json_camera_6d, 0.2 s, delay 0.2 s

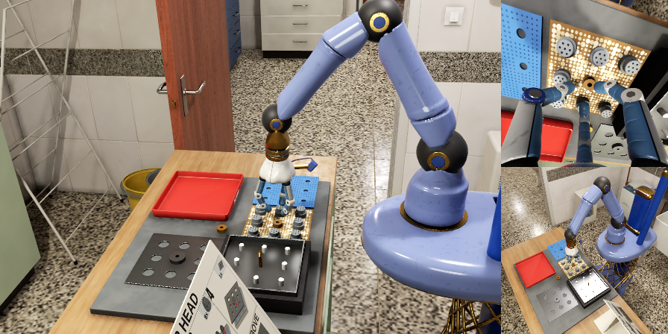R 73 104 1400, 4 88 48, -44 45 -78, 35, tips 0 -26 147, 22 12 147, -22 12 147. Base. Camera 841, -5 -88 -48
{"arm": {"position": [0.073, 0.104, 1.400], "rotation": [0.899, 0.179, -0.399, -0.436, 0.445, -0.782], "gripper": 0.035, "thumb": [0.000, -0.026, 0.147], "index": [0.022, 0.012, 0.147], "middle": [-0.022, 0.012, 0.147]}, "base": [0.000, 0.000, 0.000]}

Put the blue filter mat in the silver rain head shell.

{"arm": {"position": [0.088, 0.056, 1.469], "rotation": [0.899, 0.177, -0.401, -0.436, 0.445, -0.782], "gripper": 0.039, "thumb": [0.000, -0.027, 0.147], "index": [0.024, 0.014, 0.147], "middle": [-0.024, 0.014, 0.147]}, "base": [0.000, 0.000, 0.000]}
